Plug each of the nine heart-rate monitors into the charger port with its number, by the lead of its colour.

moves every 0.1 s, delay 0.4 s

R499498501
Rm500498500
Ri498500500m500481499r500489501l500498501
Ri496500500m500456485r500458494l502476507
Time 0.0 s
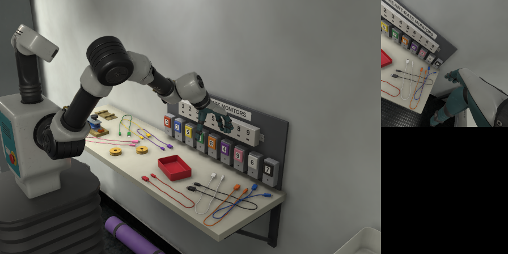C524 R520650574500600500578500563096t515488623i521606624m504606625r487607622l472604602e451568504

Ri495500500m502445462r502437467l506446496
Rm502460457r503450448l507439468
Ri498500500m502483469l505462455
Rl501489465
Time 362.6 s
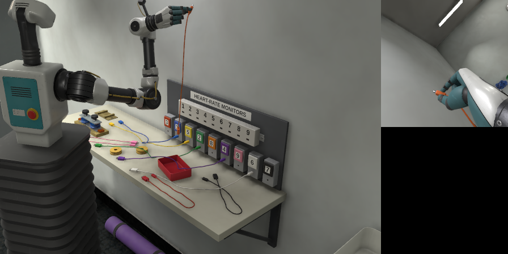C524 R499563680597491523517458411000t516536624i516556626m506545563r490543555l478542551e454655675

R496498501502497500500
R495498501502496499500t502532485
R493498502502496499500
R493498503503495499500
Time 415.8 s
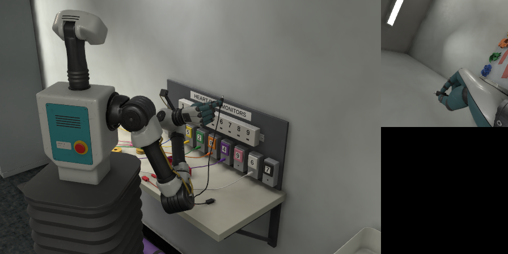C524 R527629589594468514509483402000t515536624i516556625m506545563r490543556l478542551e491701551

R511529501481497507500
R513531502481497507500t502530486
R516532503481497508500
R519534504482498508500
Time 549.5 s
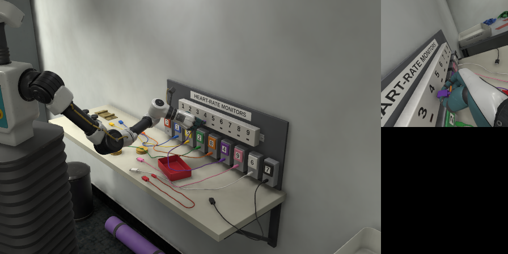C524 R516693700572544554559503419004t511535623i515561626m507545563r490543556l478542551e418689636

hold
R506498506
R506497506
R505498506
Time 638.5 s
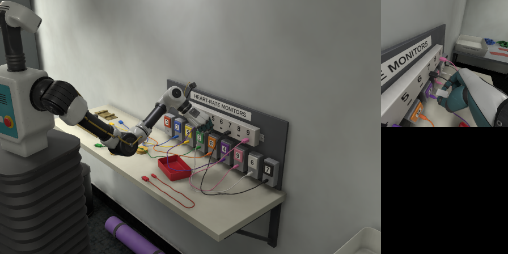C524 R524692673538585536568500427006t517532624i516561625m507546562r490543556l478542551e434685623

Rt501514496
hold
hold
R505499507501503499500
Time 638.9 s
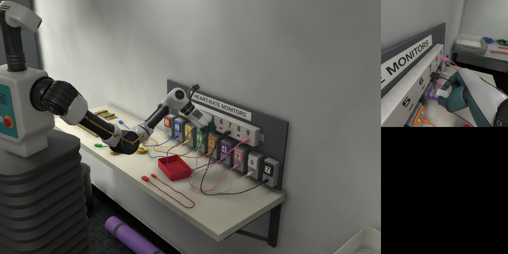C524 R526693673540585536567500426006t516532624i516561625m507546562r490543556l478542551e435683625

R512499513501505499500
R513499515501504499500
R510498511
R506498506
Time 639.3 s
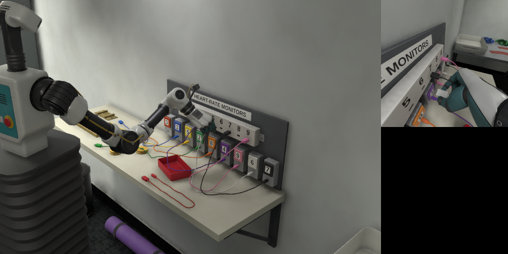C524 R527693673540585536567500426006t516532624i516560625m507546562r490543556l478542551e435683625

R504498503
R502498502500501500500
R501497503501502500500
R501498503501503500500
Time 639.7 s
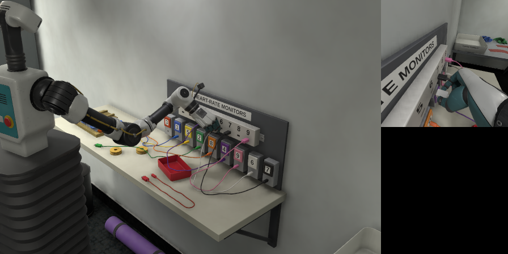C524 R532694679542584535563500423006t516532624i516560625m507546562r490543556l478542551e437678631

R501498504501504500500t502518494i503482493
Rt504522493i504479492
Rt505525491i505477490
R500499501t505527489i505474488
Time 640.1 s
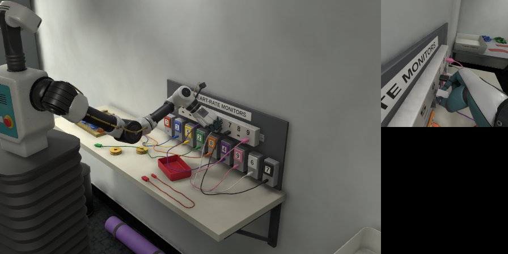C524 R533693680542584534562501422006t516532624i516560625m507546562r490543556l478542551e438675633

Rt505530487i506471486
Rt505531486i506470485
R501498502501501501500t506531486
R502498503501503501500
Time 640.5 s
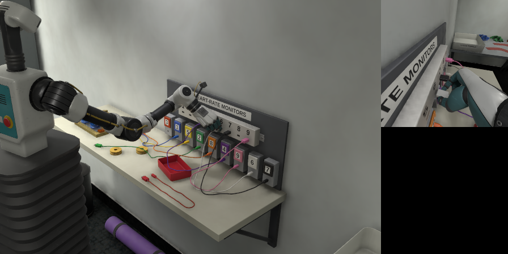C524 R534693680543584533559501420006t515532624i515560625m507546562r490543556l478542551e438673635

R503497504500504502500
R503498505499504503500
R504498505499504504500
R504499506500504504500
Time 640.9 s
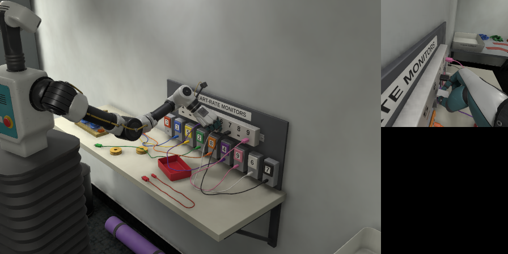C524 R534693680543584533559502419005t515533624i516560625m507546562r490543556l478542551e438673635

R504498506500504502500
R503499505t511530487
hold
hold
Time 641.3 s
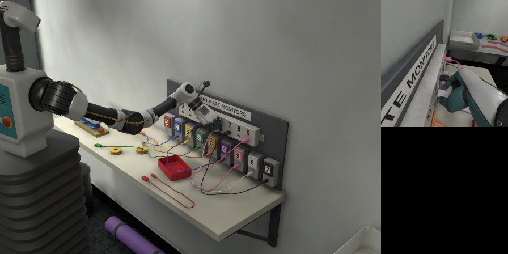C524 R534693681541586530554504416005t512534624i516561625m507546562r490543556l478542551e440668638

hold
R502498503501500500500
R502497504
R502499504t511530487
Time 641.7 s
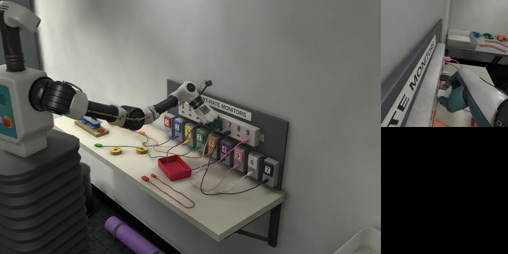C524 R535693681540587528551504414005t512534624i516561625m507546562r490543556l478542551e440664641

R501501504501501500500
R502501503
R503500502
R503498502t512530487
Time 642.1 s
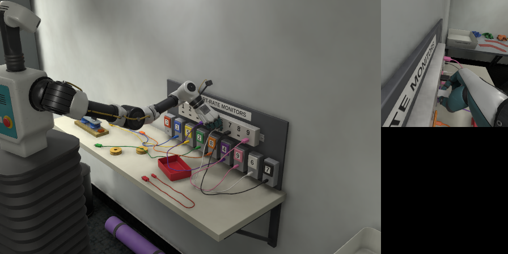C524 R535693682540587528551505414005t513534624i516561625m507546562r490543556l478542551e441664641

R503496503500501500500
R503497503
R502499504501501499500
R502499504t514530486
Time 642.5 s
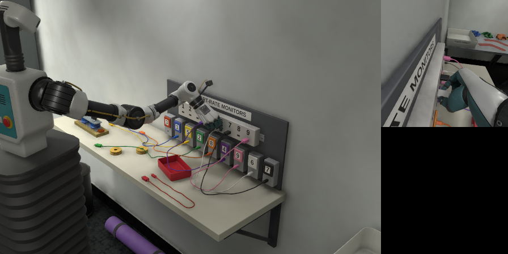C524 R535693682540587529550505414005t513534624i516561625m507546562r490543556l478542551e441663641

hold
hold
R502498502499494499500
R501498499498488497500
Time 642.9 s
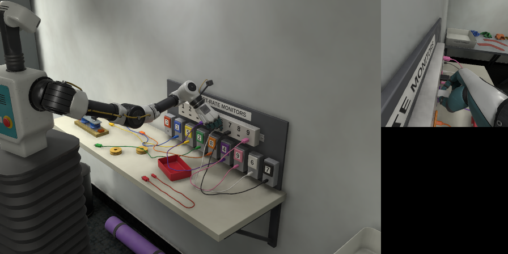C524 R535693682540587528549505413005t513534624i516561625m507546562r490543556l478542551e441662642

R500498498497486497500
R500497497497488497500
R499497498498493498500
R499497498
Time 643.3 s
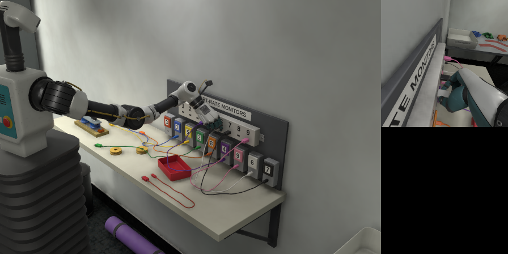C524 R535693682539587529553504415005t514534624i516561625m507546562r490543556l478542551e441663641

hold
hold
R500497500t507524491i504477490
R501495500t502508498i501492498
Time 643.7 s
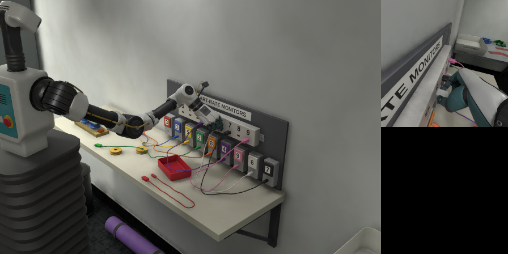C524 R535693681538587532564500423005t518533624i516560625m507546562r490543556l478542551e439671636

R498488498t500499500i500501500
R495481494t501497500i501503500
R488474489t501496500i500505500
R482473484t500493500i500507500m500498504r500498504l500498504
R480477483t498495500i499506500m500499506r500499503l500499503
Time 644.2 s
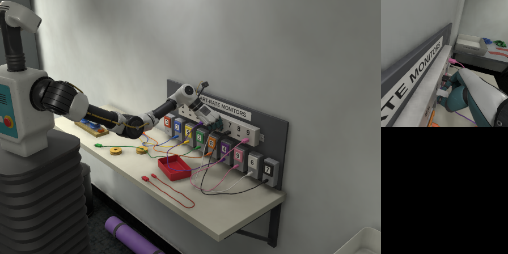C524 R535693681538587532564500423006t517532624i515560625m507546562r490543556l478542551e439671635

R482480485t498497500m500500506r500498507l501498505
R489488491m499500506r500499504
Rt499500500m499499505r500500504l500500502
Rt499500500m500499504r500500502l500500502
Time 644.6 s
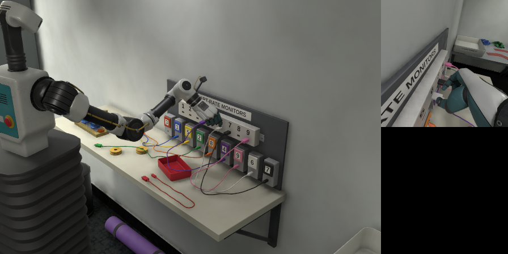C524 R531685677538587532564500423013t518527625i516566625m507545563r490543557l478541551e439674633

Rm500500502r500500502
Rm500500502r500500502
Rr500500502l500500502
R497498499r500499501
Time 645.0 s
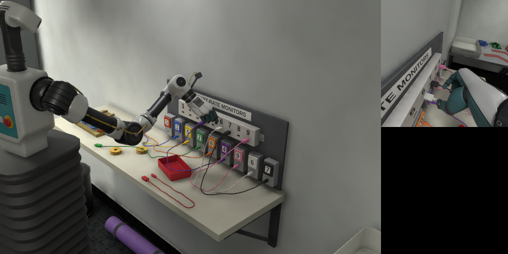C524 R527680673538587532564500423018t516524625i515570625m506544571r490541563l478539556e439676630

R497497499r500499501l501500501
R497497499
R498497499
hold
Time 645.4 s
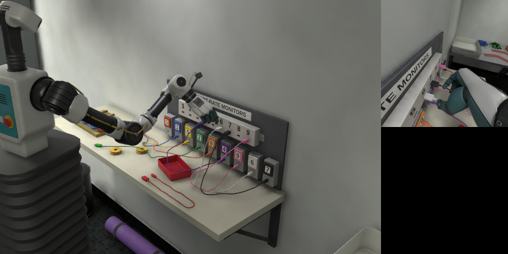C524 R527680673538587532564500423017t515524625i515570625m506543574r490541566l478539559e439676631

hold
R489488497t500499500i500501500
R479478496501498500500
R465471498501494501500
R458473501501489503500
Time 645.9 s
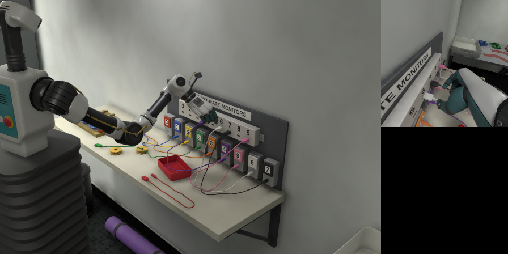C524 R527680673538587532564500423017t515524625i515570625m506543574r490540566l479539559e438677630

R457480505501485504500i500499500
R461489509500482505500
R466497511499480505500
R469500513499479504500
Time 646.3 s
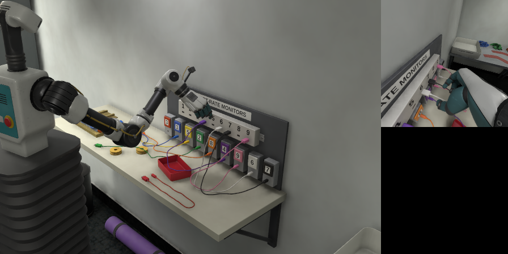C524 R517672673536587534568501427019t515523625i515571625m506543574r490540566l479539559e437678630

R472503513499479502500
R474505513499479502500
R475507514499479501500
R476509515499479501500
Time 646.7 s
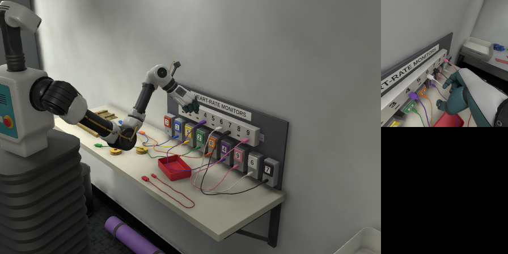C524 R502669677521589542584506446018t515523624i515570625m506543574r490540566l479539559e432682631

R477510515499480501500
R477512516499479501500
R478513517500479500500
R478515517500480500500
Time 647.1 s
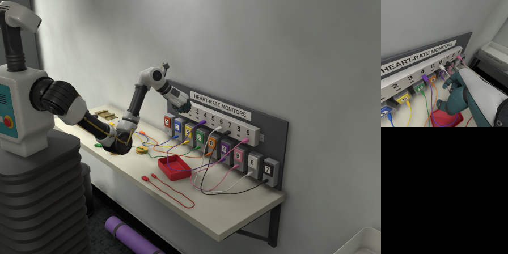C524 R492672682506590544596507472018t515523624i515570625m506543574r490540566l479539559e427686630

R479517519500480500500
R479521521499480501500
R480525523499480501500
R482529524499481502500
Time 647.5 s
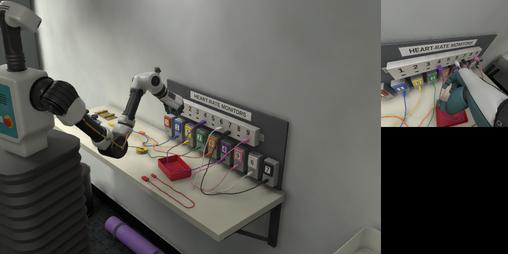C524 R483678689493590543600508501018t515523624i515570625m506543574r490540566l479539559e423689628

R487528522499485502500
R492523517498490502500
R495513509499495502500
hold
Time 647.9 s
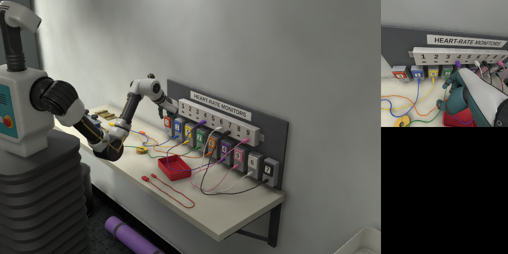C524 R475687698480590538596509528018t515523624i515570625m506543574r490540566l479539559e418692627

hold
hold
R499498500
B500501501
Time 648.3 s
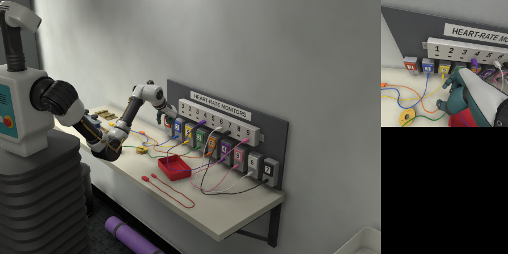C524 R472696704473590533591513540018t515523624i515570625m506543574r490540566l479539559e416693628

B503509511
B507523529
B511536546
B512541552
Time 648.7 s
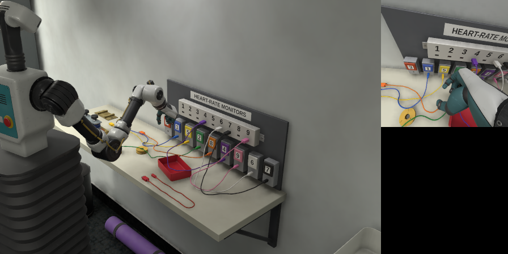C524 R472696704473590533591513540018t515523624i515570625m506543574r490540566l479539559e417693628

B511537546
B508525530
hold
hold
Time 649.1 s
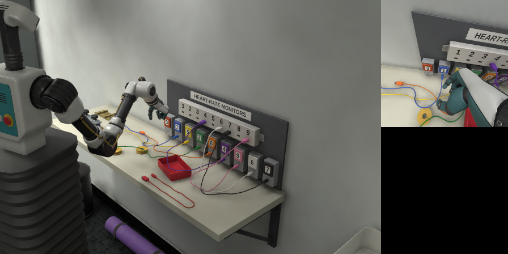C524 R456696722470590531587513548018t515523624i515570625m506543574r490540566l479539559e409693639

hold
hold
hold
hold
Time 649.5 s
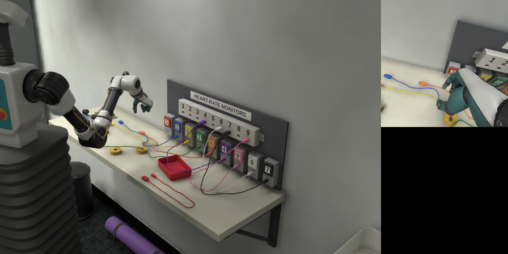C524 R440696738468591528583512554018t515523624i515570625m506543574r490540566l479539559e399693653

hold
hold
hold
hold
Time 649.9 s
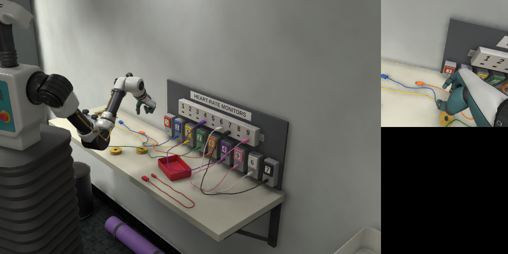C524 R443696735468590529583513554018t515523624i515570625m506543574r490540566l479539559e400693652

R498507508502496499500
R496517519504492498500
R496527528507488498500
R497533533509487497500
